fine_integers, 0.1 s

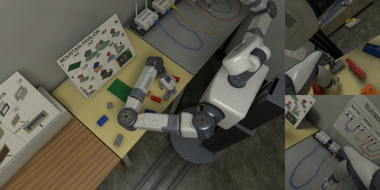R 402 -400 255, 0 0 -100, 100 0 0, 96, tips 15 -12 123, 21 106 124, 4 106 125, -13 107 122, -28 104 102. L 324 64 40, 0 0 -100, 100 -2 0, 49, tips 15 -15 124, 24 -79 125, 7 -79 125, -10 -40 66, -22 -39 60. Base. Camera 148 585 1252, 21 -32 -92, -83 -56 0
40192,-39993,25483,-22198,-22218,-2,9600,1494,-1202,12307,2112,10563,12425,394,10631,12533,-1255,10666,12163,-2814,10435,10223,32386,6410,4008,22458,21956,-22,4869,1481,-1511,12424,2357,-7875,12545,679,-7885,12492,-964,-3995,6604,-2154,-3930,5966,0,0,0

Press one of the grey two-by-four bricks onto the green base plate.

40154,-39962,25518,-22203,-22222,-2,9600,1492,-1200,12307,2112,10562,12425,393,10631,12533,-1256,10666,12164,-2815,10434,10224,30828,6872,4224,22224,22190,-22,4843,1522,-1548,12387,2346,-7867,12509,682,-7904,12497,-965,-3996,6613,-2056,-3932,5891,1,-2,0
